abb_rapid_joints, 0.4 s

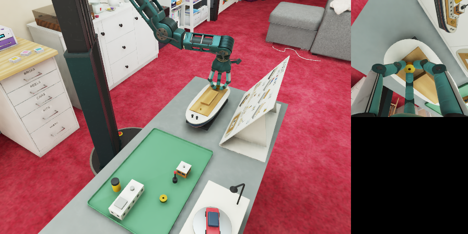R joints 25 33 59 36 -97 84, 529 -145 876, -2 -6 -100, -28 -96 6, 20, tips 0 -18 152, 16 9 152, -16 9 151. Torso joints 771. Base. Camera 224 -1093 1516, 7 75 -66, 100 -9 1
MoveAbsJ [24.6,33.0,58.8,36.2,-96.8,84.4], vmax, fine, tool0;
g_MoveTo 19.8;
Set_thumb [0.0,-18.0,152.0];
Set_index [16.2,9.3,151.9];
Set_middle [-15.6,9.0,151.4];
Set_torso [770.9];
Set_base [0.0,0.0,0.0];

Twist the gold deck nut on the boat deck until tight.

MoveAbsJ [22.9,22.3,77.0,25.5,-72.1,135.5], vmax, fine, tool0;
g_MoveTo 4.8;
Set_thumb [0.0,-7.4,147.3];
Set_index [4.1,2.3,144.9];
Set_middle [-4.8,2.1,145.5];
